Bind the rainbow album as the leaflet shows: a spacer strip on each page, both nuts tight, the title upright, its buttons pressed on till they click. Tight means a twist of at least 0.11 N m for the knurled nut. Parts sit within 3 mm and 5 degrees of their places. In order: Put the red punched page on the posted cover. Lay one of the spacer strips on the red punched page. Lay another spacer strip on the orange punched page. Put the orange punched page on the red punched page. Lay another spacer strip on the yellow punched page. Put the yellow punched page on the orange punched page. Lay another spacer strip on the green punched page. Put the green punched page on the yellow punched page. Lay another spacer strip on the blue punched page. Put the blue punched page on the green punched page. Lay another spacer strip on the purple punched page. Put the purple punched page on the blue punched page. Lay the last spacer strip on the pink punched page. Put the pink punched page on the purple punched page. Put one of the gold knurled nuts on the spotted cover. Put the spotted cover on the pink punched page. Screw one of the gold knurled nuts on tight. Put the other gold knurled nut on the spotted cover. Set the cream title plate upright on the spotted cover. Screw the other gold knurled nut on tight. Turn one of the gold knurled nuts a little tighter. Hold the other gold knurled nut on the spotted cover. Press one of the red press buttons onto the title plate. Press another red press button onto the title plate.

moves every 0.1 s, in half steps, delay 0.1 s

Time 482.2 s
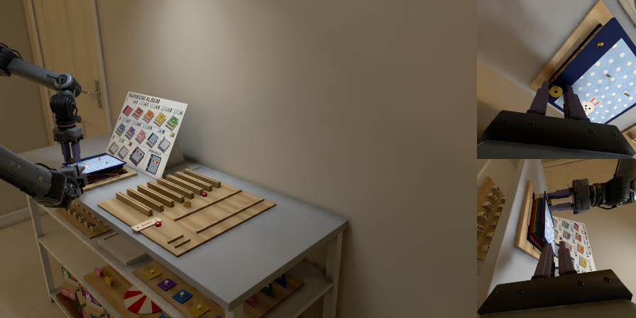C520 R365616552493507599495400507013e351551438 L342625594499600500596501473031e276533623

hold
L500500500500500500496
hold
L500500500500500500496
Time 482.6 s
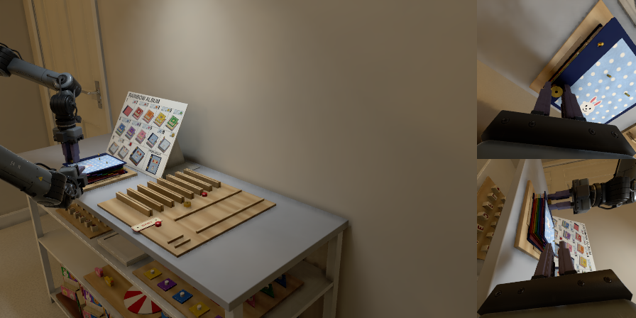C520 R365616552493507599495400507013e351551438 L341625594499600500596501473023e276533623

hold
L500500500500500500496
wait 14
L500500500500514500500
L500500500500546500500
L500500500500570500500
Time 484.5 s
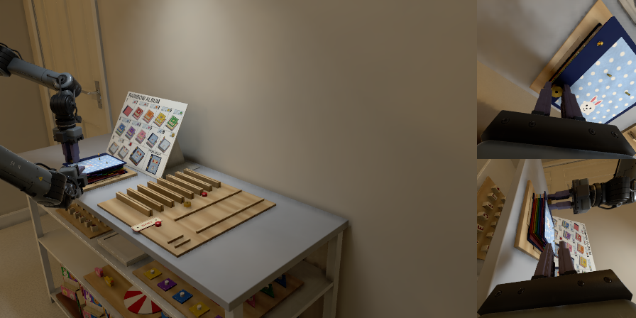C520 R365616552493507599495400507013e351551438 L341625594499600500595501469022e276533623

L500500500500576500500
L500500500502576500500
L500500498502578500500
L500500498500578500500
